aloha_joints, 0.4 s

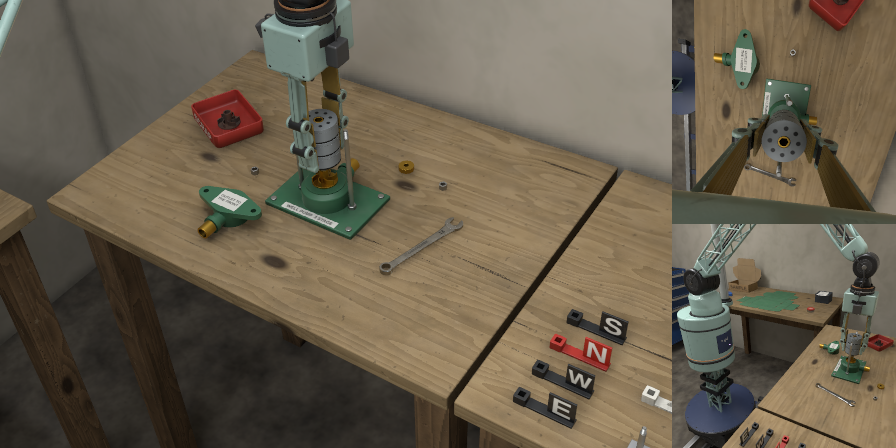R joints -1 43 94 0 44 91, 860 10 121, 0 0 -100, 100 0 0, 58. Torso joints 145. Camera -50 -753 997, 58 48 -66, 58 -81 -8
[-0.013, 0.747, 1.636, -0.003, 0.761, 1.585, 0.33, 0.145]

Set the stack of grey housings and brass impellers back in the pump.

[-0.013, 0.756, 1.640, -0.003, 0.746, 1.585, 0.26, 0.145]
